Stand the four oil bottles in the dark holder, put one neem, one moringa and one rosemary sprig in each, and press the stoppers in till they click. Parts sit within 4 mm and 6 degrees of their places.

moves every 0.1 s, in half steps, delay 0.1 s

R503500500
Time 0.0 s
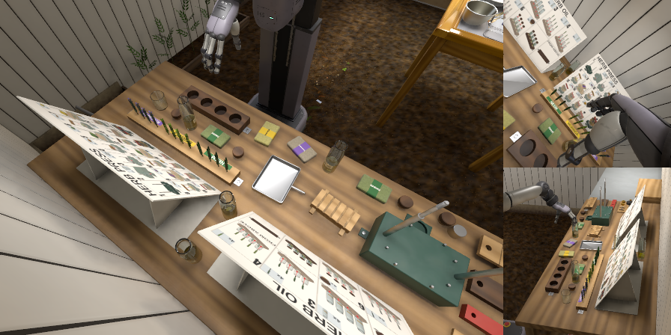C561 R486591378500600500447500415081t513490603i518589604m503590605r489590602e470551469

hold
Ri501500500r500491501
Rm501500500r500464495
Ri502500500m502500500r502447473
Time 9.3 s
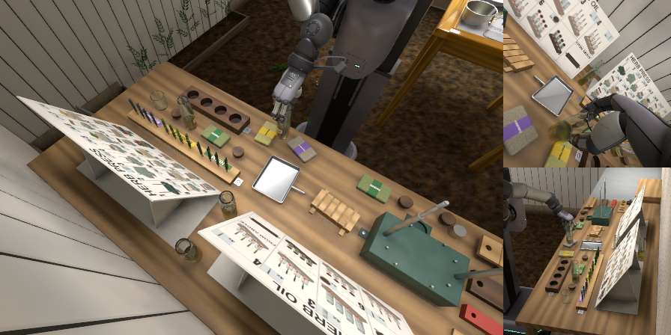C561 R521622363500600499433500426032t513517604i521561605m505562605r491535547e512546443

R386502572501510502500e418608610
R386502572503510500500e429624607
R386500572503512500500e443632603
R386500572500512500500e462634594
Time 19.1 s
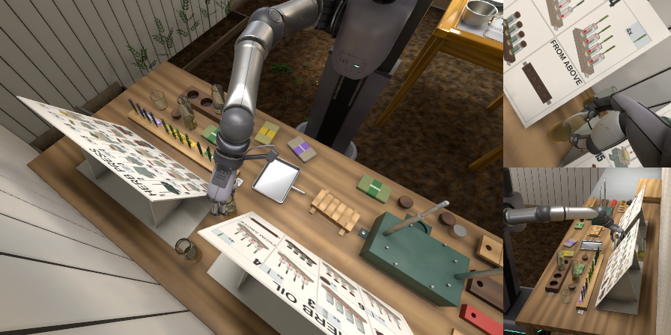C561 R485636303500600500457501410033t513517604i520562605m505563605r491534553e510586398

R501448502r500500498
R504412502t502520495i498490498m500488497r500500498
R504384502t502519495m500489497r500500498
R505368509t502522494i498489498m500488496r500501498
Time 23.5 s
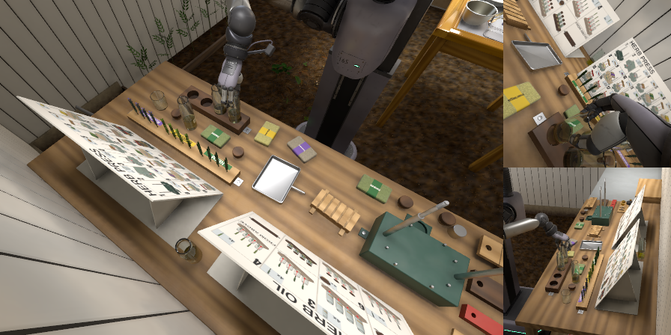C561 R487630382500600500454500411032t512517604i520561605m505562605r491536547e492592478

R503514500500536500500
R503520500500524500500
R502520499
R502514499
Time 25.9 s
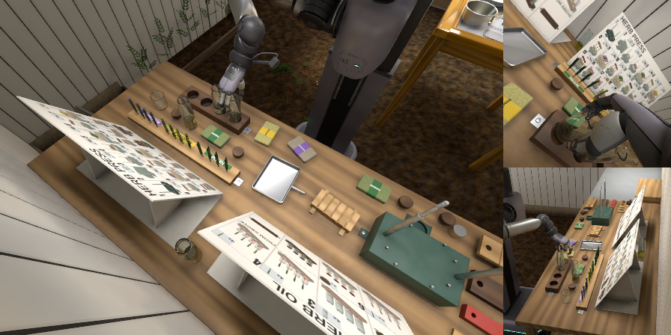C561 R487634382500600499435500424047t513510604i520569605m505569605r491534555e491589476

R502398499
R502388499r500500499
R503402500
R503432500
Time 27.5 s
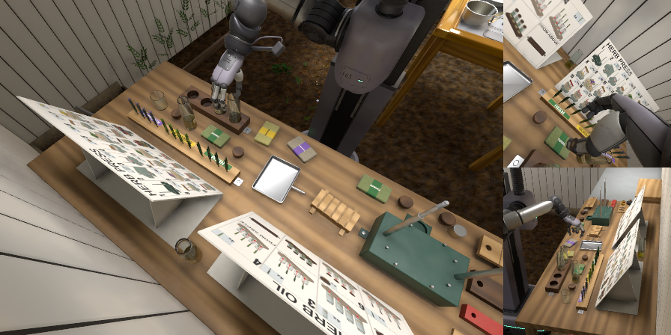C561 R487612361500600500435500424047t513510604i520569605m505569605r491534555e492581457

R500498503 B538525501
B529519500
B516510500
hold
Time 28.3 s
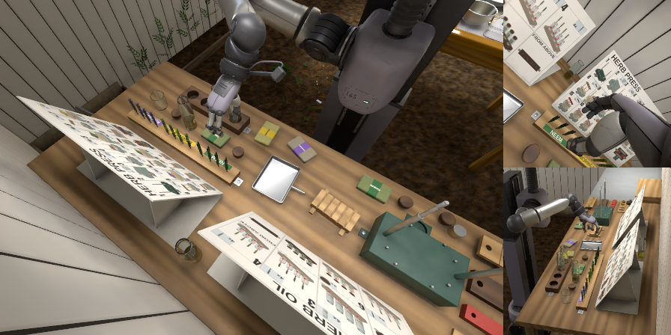C561 R486612344500600499435499424047t513510604i520569605m505569605r491534555e491582436

hold
hold
R507502479501496502500t500497500i500503500m500503500
R513506455504490505500
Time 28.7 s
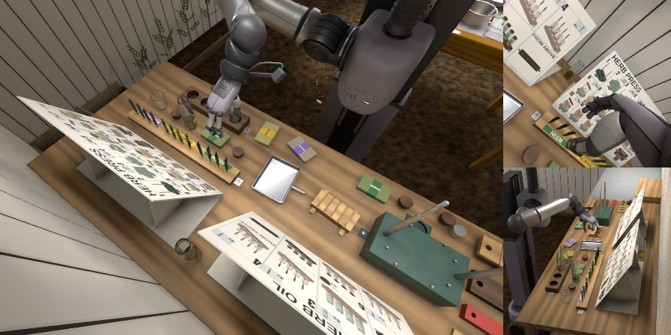C561 R486612343500600499435500424048t513509604i520570606m505570605r491534555e490581435

R519512421506484508500
R525516396507478512500
R523518380508474514500
R516520375508472514500
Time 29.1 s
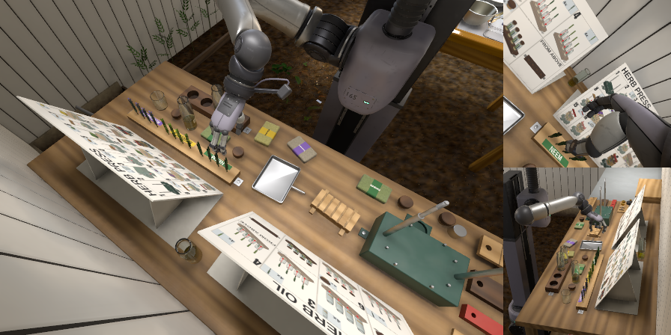C561 R488614331495600503442500418052t512507604i520572606m505572605r491534555e490574426

R502518376507476512500
R487518380505480509500
R472516390
R458514398
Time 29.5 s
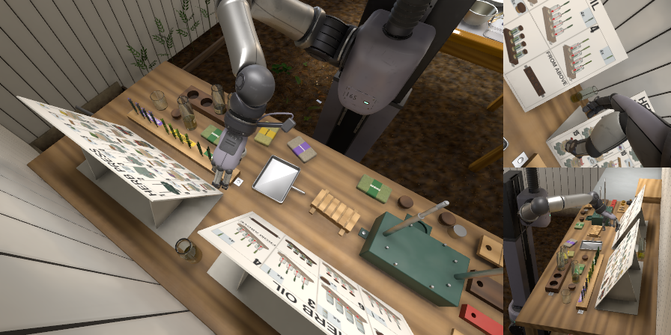C561 R488617311488599507454501411052t512507604i520572605m505572605r491534555e492567406

R449510406
R442508410
R438508414
R433510415
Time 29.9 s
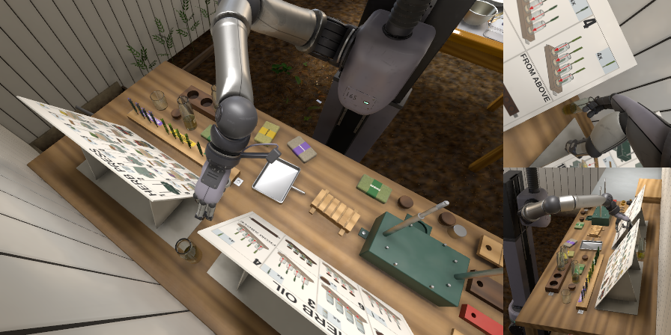C561 R479619295488599507455501411052t512507604i520572605m505572605r491534555e494568390

R433508415
R435508417
R443506428
R456506443
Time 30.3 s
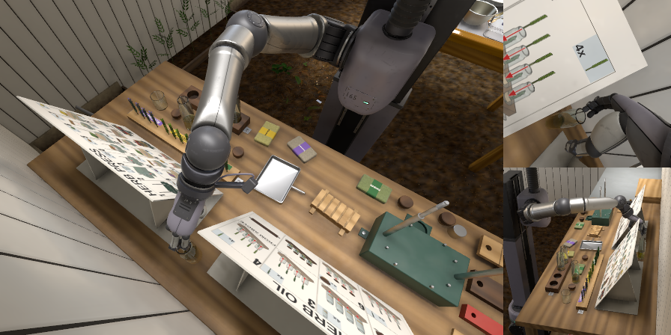C561 R468621281488599507455501411052t512507604i520572605m505572605r491534555e498575375

R474504467
hold
hold
hold
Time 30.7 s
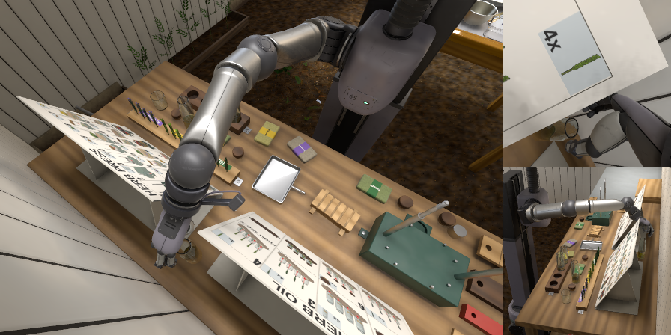C561 R464622276488599506455500411052t512507604i520572605m505572605r491534555e503582365

R500498500
hold
hold
hold
R504512502
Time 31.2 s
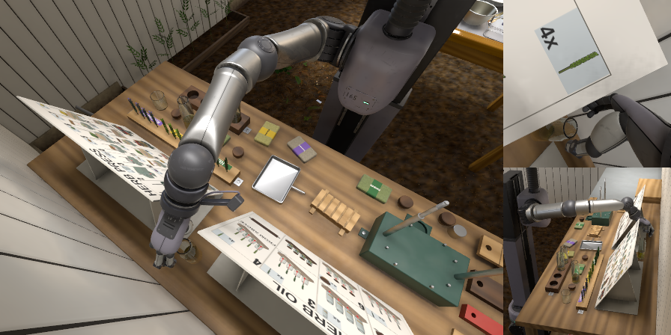C561 R463622276488599506455500411052t512507604i520572605m505572605r491534555e503582364

R504530502
R504548502
R502556503
R502556503
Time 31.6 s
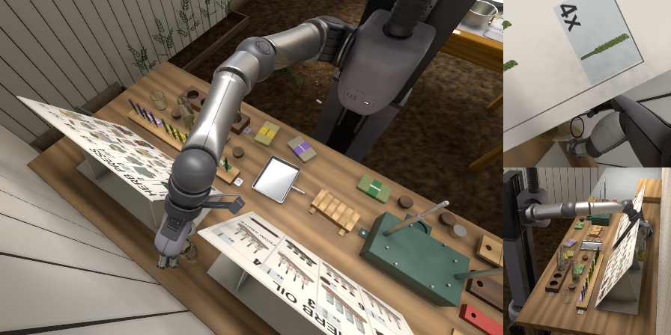C561 R464627276488599506455500411052t512507604i520572605m505572605r491534555e502583365

R503546500
R503530500
hold
hold
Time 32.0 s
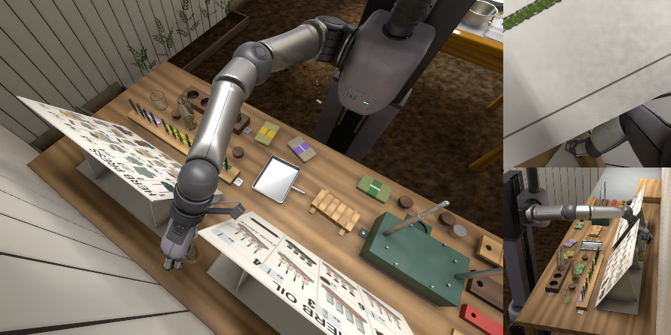C561 R463635276488599506455500411052t512507604i520572605m505572605r491534555e501586366

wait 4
R504496502
hold
hold
hold
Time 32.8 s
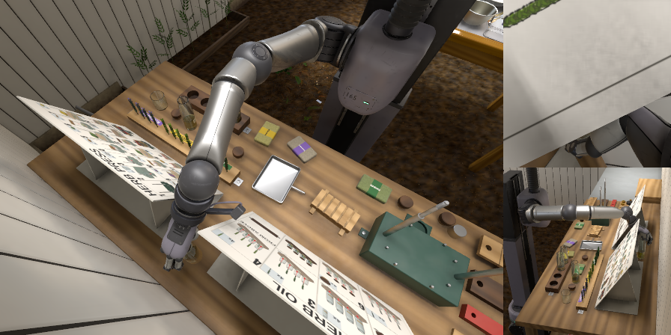C561 R464635276488599506455500411052t512507604i520572605m505572605r491534555e501586366

Rt500505500i500496500m500496500
Rt500512500i500488500m500488500
Rt500512500m500488500
Rt500501500i500498500m500498500
Rt501508498i499498499m500498498r500500499
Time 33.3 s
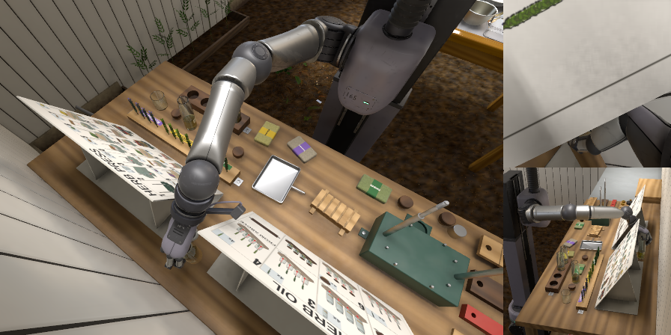C561 R464635276488599506455500411035t512515605i521563606m505563606r491534555e501586366

Rt502519495i499492498m500492497r500500497
Rt502528492i498487497m500487496
Rt502525492i498487497r500500498
R504494502t502526492i498485497m500485496r500500498
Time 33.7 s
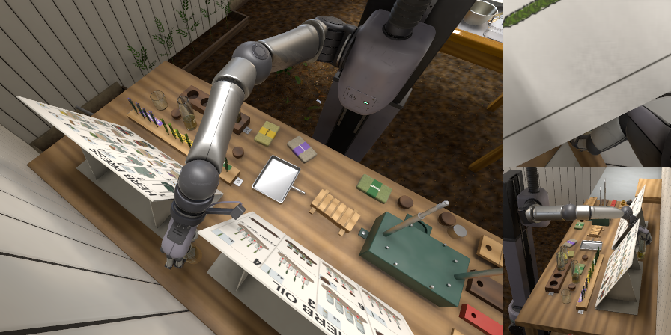C561 R464635276488599506455500411033t513518604i520563605m505563605r491534553e501586366

R507474505t502526492r500500498
R511452514r500500498
R530434538
R549426563t502527491r500501498
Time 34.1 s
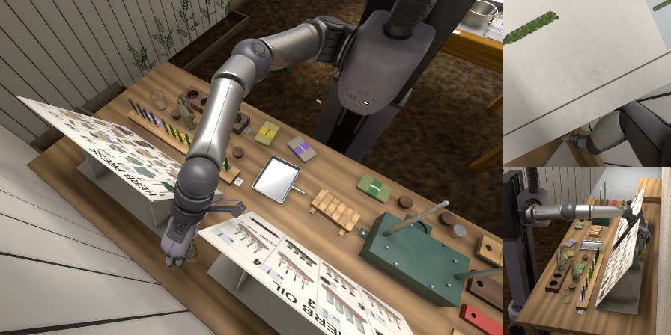C561 R464632277488599506455500411032t513517604i520562605m505562605r491534551e500584367

R567424585
R574422594
R578424599r500501498
R576426600
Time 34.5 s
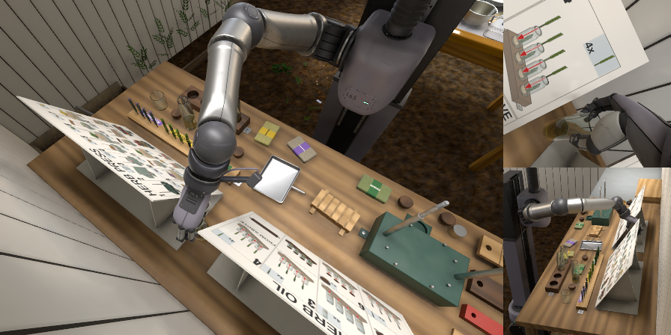C561 R474619290487599506455499411032t513517604i520562605m505562605r491535549e495570386

R573426603
R567428608
R552430614502498499500
R532436622
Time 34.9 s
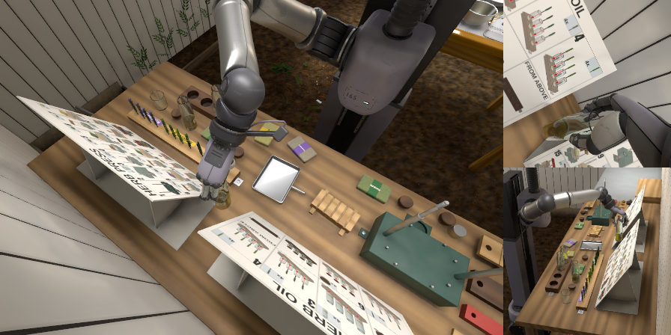C561 R484609305487599505455499411032t513517604i520562605m505562605r491536547e494564399

R509444628502496499500
R487452630503494500500
R466462628503492500500
R453470621503490500500
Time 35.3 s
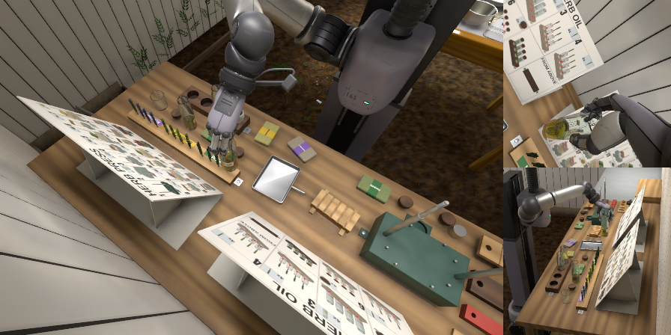C561 R487599325487599505457499410032t513517604i520562605m505562605r491536547e493566418

R453480603
R462486578502494499500
R477492546
R489494521
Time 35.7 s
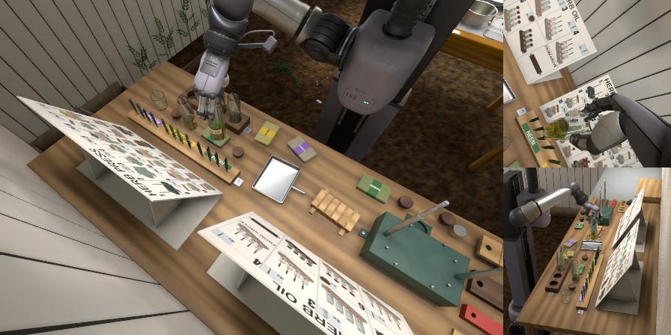C561 R479595343487599505461499408032t512517604i520562605m505562605r491536547e492576433

hold
hold
hold
hold
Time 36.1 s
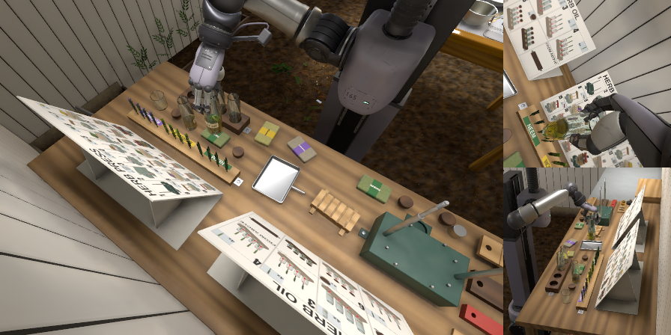C561 R478595346487599505461500408032t512517604i520562605m505562605r491536547e492578435

hold
hold
hold
R502498499
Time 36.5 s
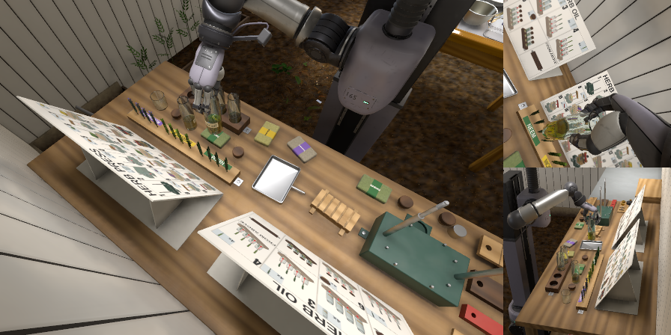C561 R478595346487599505461500408032t512517604i520562605m505562605r491536547e492578435

hold
hold
B498497500
B494490500
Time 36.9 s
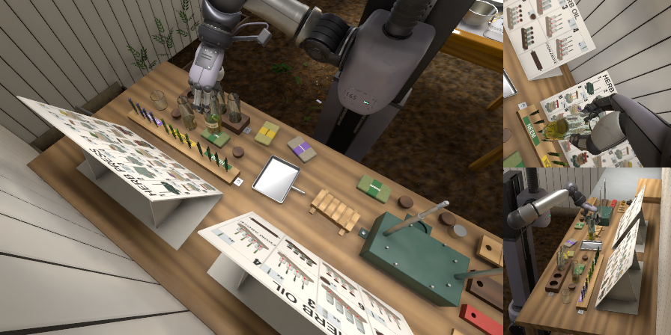C561 R478595346487599505461500408032t512517604i520562605m505562605r491536547e492578435

R501498502 B488480500
B481470500
B475460500
B471453500
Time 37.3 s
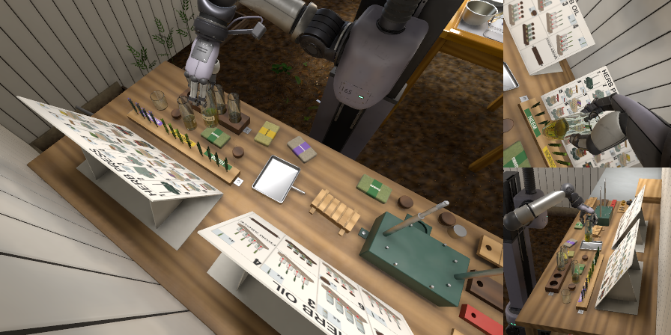C561 R474595353487599506461500408032t512517604i520562605m505562605r491536547e488578444

B469448500
B467445500
B466444499
B467446499
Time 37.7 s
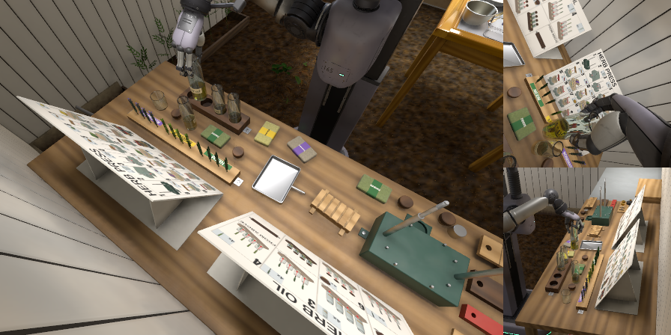C561 R464595378487599505461500408032t512517604i520562605m505562605r491536547e478578467

B469450500
B473456500
B478464500
B484473500
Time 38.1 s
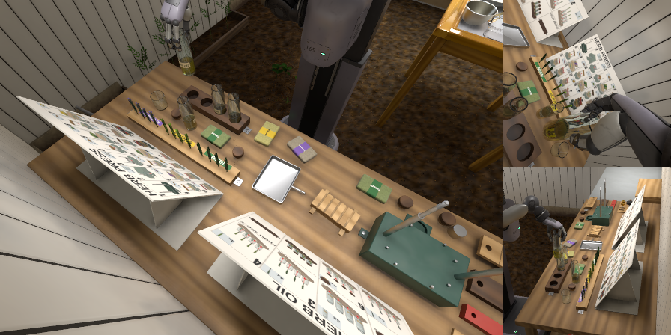C561 R454595402487599505461500408032t512517604i520562605m505562605r491536547e468578490

B490484500
B496494500
hold
hold
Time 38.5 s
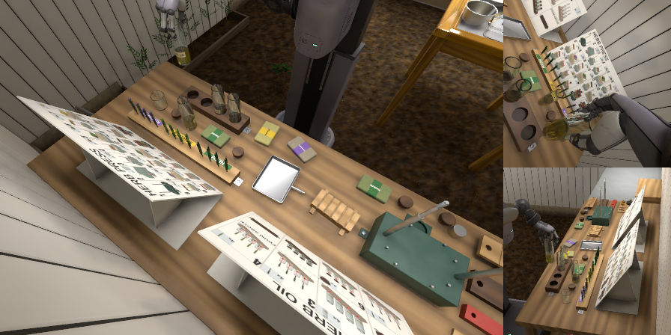C561 R450595410487599505461500408032t512517604i520562605m505562605r491536547e465578499

hold
hold
hold
hold
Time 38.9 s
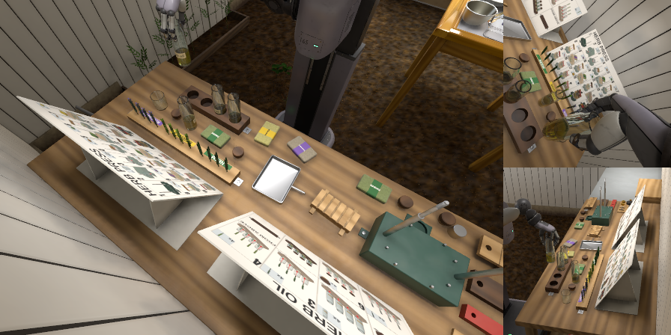C561 R451595410487599505461500408032t512517604i520562605m505562605r491536547e465578499

R502502499
R499518498
R496542498
R498572497
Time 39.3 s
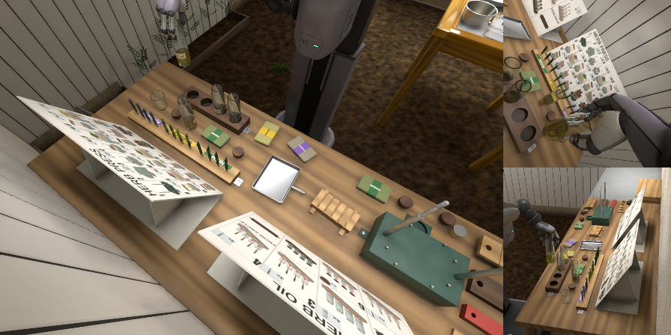C561 R450596410487599505461500408032t512517604i520562605m505562605r491536547e465578499

R498594497
R500608497
R502610499
R503596500
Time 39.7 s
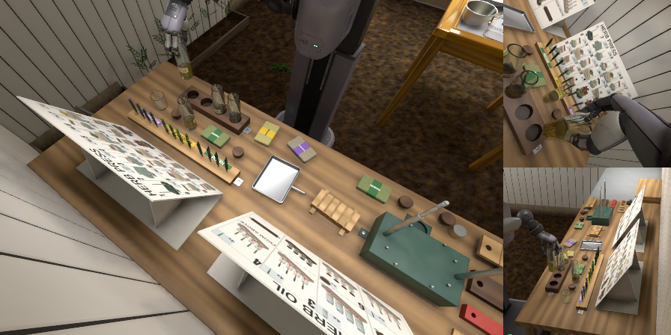C561 R450610409487599506461500408032t512517604i520562605m505562605r491536547e464584501

R503576500
R503546500
hold
hold
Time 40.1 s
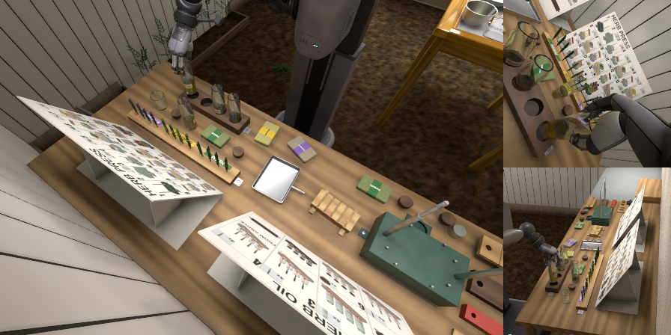C561 R450624409487599506461500408032t512517604i520562605m505562605r491536547e463590503

hold
hold
R502504499
R502512499
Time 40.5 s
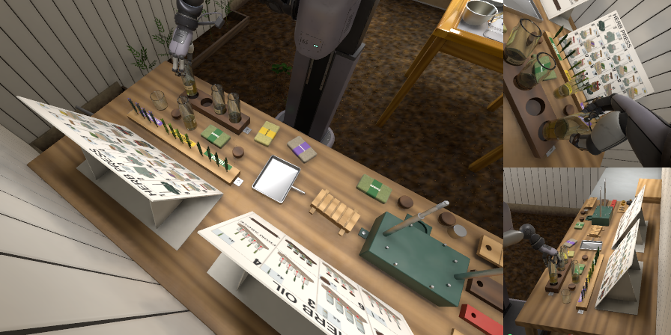C561 R450625409487599505461500408032t512517604i520562605m505562605r491536547e463590503

R502518499500502500500
R502518499500506500500
R502514499500520500500
R502510499500532500500
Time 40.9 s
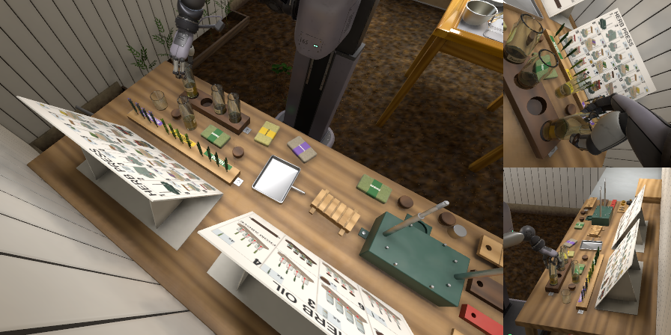C561 R450627409488599506460500408032t512517604i520562605m505562605r491536547e463591503

R502506499500542500500
R502504499500546500500
R502504499500548500500
R502506499501548502500
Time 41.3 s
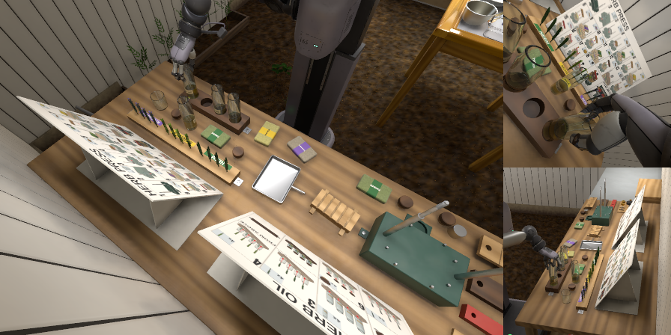C561 R450629409489599508442500418032t512517604i520562605m505562605r491536547e463588501

R502510499501544502500
R502514499501536502500
R502518499500524500500
R502520499
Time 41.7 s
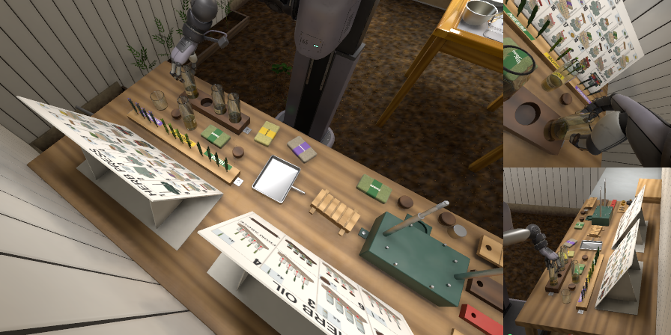C561 R450631409491599511424500436032t512517604i520562605m505562605r491536547e462583495

R503514500
hold
hold
hold
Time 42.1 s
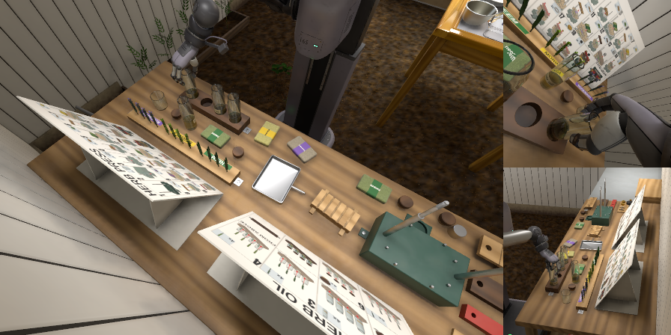C561 R450633409492599511420500440032t512517604i520562605m505562605r491536547e462583494

R502500499
hold
Rt501514497i499493499m500493498
Rt501500500i500500501m500499500
